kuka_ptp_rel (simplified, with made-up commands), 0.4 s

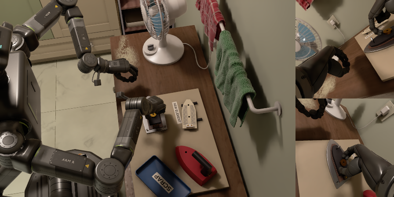R joints 81 28 -91 94 60 -52 32, 518 -8 52, 0 -1 -100, 74 68 -1, 35, tips 15 22 124, 23 72 125, 6 71 125, -10 39 63, -21 39 57. L joints 92 53 -119 132 6 -75 106, 455 189 73, 37 1 -93, -93 -1 -37, 19, tips 15 -30 124, 24 -63 125, 6 -65 125, -10 -42 57, -22 -41 52. Torso joints 286. Camera 421 -836 1343, 6 58 -82, 98 -19 -6

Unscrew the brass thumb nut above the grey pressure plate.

R: PTP_REL {A1 -3.48, A2 -9.18, A3 3.12, A4 0.51, A5 -17.93, A6 -29.81, A7 44.65}
R: GRIP(34.3)
R: SET_ring({ring_x 0.1, ring_y 0.2, ring_z 1.2})
R: SET_little({little_x -0.5, little_y -0.2, little_z 0.9})
L: GRIP(3.6)
L: SET_thumb({thumb_x 1.2, thumb_y -4.0, thumb_z -0.8})
L: SET_index({index_x -0.4, index_y 2.7, index_z -0.2})
L: SET_middle({middle_x 0.3, middle_y 1.8, middle_z -0.8})
L: SET_ring({ring_x 0.1, ring_y -1.2, ring_z -1.2})
L: SET_little({little_x -0.4, little_y 0.1, little_z -1.2})
